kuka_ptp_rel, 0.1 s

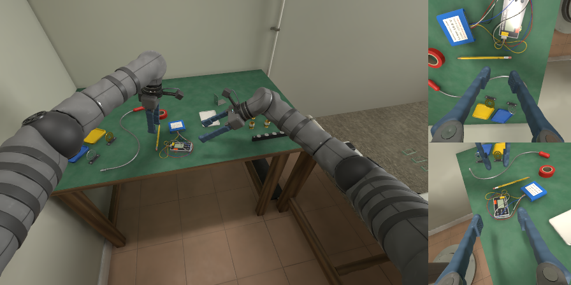R joints 56 24 -53 67 -102 73 -80, 667 -12 115, 13 81 -57, 99 -15 0, 74. L joints 80 12 -75 44 104 -118 -29, 708 189 117, 3 18 -98, -99 15 0, 39. Camera 100 -6 628, 70 -5 -72, -7 -100 0

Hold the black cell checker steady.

END
